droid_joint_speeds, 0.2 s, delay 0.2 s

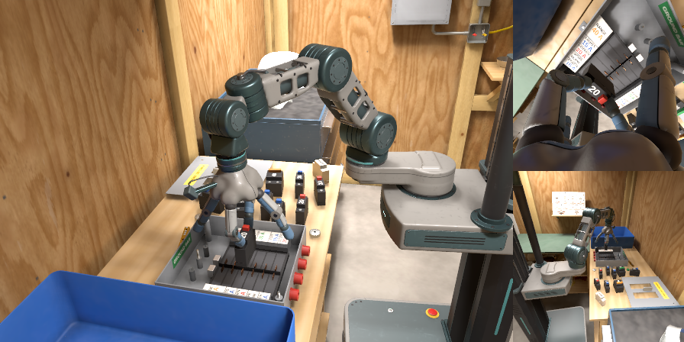R joints -1 -46 32 72 -15 78 159, 504 349 164, -7 0 -100, -12 -99 0, 38, tips 0 -29 156, 109 0 151, 0 28 157, -98 0 155. Torso joints 564. Base. Camera 331 1069 704, 17 -87 -47, -99 -16 -6

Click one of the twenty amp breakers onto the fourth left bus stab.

[0.11, -0.17, 0.16, 0.24, 0.24, -0.39, -0.19, 0.86, 0.000, 0.000, 0.000, 0.000, 0.000, 0.000, 0.000, 0.000, 0.000, 0.000, 0.000, 0.000, 0.000, 0.000, 0.000, 0.00]
